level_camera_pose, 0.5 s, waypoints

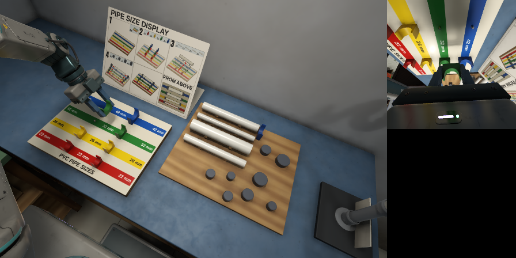R -247 578 446, 49 85 -20, 37 1 93, 41. Base. Camera 1493, 8 83 55, 100 -9 0
R438644362549585480537501593041 B500500500

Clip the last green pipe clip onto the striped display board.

R422655363547585477543501590000
